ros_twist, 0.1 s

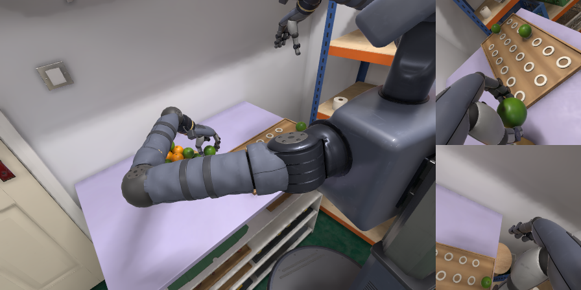R 500 -60 453, 0 0 -100, 100 0 0, 96, tips 15 -12 123, 21 106 124, 4 106 125, -13 107 122, -28 104 102. L 484 293 134, 0 -1 -100, -17 99 -1, 42, tips 15 -18 124, 23 -76 125, 6 -76 125, -10 -42 56, -22 -42 51. Base. Camera -197 464 706, 75 -23 -62, -38 -92 -11

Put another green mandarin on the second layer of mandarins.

right_twist: {linear: {x: 0.000, y: 0.000, z: 0.000}, angular: {x: 0.00, y: 0.00, z: 0.00}}
right_gripper: {position: 0.096}
right_thumb: {thumb_x: 0.000, thumb_y: 0.000, thumb_z: 0.000}
right_index: {index_x: 0.000, index_y: 0.000, index_z: 0.000}
right_middle: {middle_x: 0.000, middle_y: 0.000, middle_z: 0.000}
right_ring: {ring_x: 0.000, ring_y: 0.000, ring_z: 0.000}
right_little: {little_x: 0.000, little_y: 0.000, little_z: 0.000}
left_twist: {linear: {x: 0.108, y: 0.197, z: 0.050}, angular: {x: 0.00, y: 0.00, z: 0.00}}
left_gripper: {position: 0.028}
left_thumb: {thumb_x: 0.000, thumb_y: 0.000, thumb_z: 0.000}
left_index: {index_x: 0.000, index_y: 0.000, index_z: 0.000}
left_middle: {middle_x: 0.000, middle_y: 0.000, middle_z: 0.000}
left_ring: {ring_x: 0.000, ring_y: 0.000, ring_z: 0.000}
left_little: {little_x: 0.000, little_y: 0.000, little_z: 0.000}
cmd_vel: {linear: {x: 0.000, y: 0.000}, angular: {z: 0.00}}
